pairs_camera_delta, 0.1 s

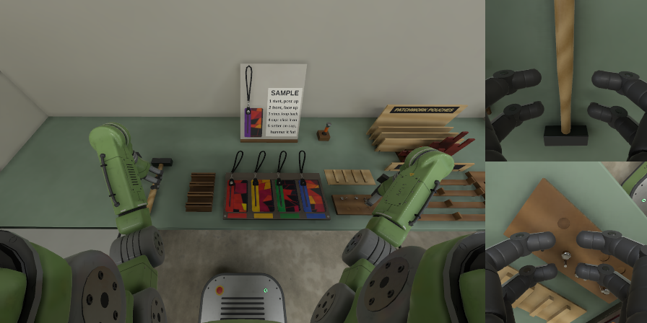R 495 153 722, -1 58 81, -74 55 -40, 18, tips 18 -17 131, 18 17 131, -18 17 131, -18 -17 131. L -361 86 730, -1 59 81, -100 -4 2, 45, tips 18 31 131, 18 -31 131, -18 -30 130, -18 31 130. Base. Head 0 54. Camera 1536, 0 -58 -81

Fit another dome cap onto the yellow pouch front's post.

R: position x=+0 y=+1 z=+2 rotation rx=+0.1 ry=+0.4 rz=-0.2 grip=+1 thumb thumb_x=+0 thumb_y=+0 thumb_z=+0 index index_x=+0 index_y=+1 index_z=+0 middle middle_x=+0 middle_y=+0 middle_z=+0 ring ring_x=+0 ring_y=+0 ring_z=+0 | L: position x=+0 y=+0 z=+0 grip=+1 thumb thumb_x=+0 thumb_y=+0 thumb_z=+0 index index_x=+0 index_y=-1 index_z=+0 middle middle_x=+0 middle_y=-1 middle_z=+0 ring ring_x=+0 ring_y=+1 ring_z=+0 | base forward=+0 left=+0 turn_left=+0.0
